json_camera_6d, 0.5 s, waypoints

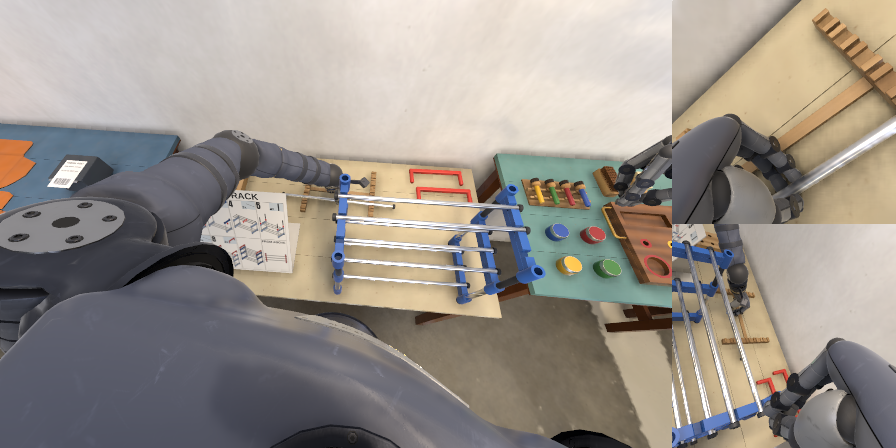R 430 -40 355, 0 45 89, -64 -69 34, 0, tips 13 41 124, 24 47 125, 6 51 124, -10 41 61, -21 40 55. L 8 -96 939, -3 63 77, -13 76 -63, 7, tips 15 -35 125, 24 -57 126, 6 -57 126, -10 -40 62, -21 -40 57. Base. Head 25 63. Camera 821, 0 -45 -89
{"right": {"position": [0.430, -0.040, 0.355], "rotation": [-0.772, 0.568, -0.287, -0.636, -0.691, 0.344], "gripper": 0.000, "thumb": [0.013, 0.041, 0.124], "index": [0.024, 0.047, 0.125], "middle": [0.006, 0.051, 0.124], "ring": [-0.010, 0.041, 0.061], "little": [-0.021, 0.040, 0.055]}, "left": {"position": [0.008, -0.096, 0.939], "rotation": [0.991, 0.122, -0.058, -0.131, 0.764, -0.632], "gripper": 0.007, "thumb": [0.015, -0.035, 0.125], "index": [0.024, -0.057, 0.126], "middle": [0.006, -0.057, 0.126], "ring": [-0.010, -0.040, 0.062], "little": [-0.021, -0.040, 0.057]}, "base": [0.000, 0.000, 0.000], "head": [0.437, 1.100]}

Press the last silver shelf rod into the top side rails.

{"right": {"position": [0.430, -0.040, 0.355], "rotation": [-0.772, 0.568, -0.287, -0.636, -0.691, 0.344], "gripper": 0.000, "thumb": [0.014, 0.044, 0.123], "index": [0.025, 0.050, 0.125], "middle": [0.006, 0.050, 0.124], "ring": [-0.010, 0.041, 0.061], "little": [-0.021, 0.041, 0.055]}, "left": {"position": [0.008, -0.103, 0.927], "rotation": [0.991, 0.122, -0.058, -0.131, 0.764, -0.632], "gripper": 0.000, "thumb": [0.016, -0.047, 0.121], "index": [0.023, -0.053, 0.124], "middle": [0.006, -0.050, 0.123], "ring": [-0.010, -0.040, 0.058], "little": [-0.021, -0.040, 0.053]}, "base": [0.000, 0.000, 0.000], "head": [0.437, 1.100]}
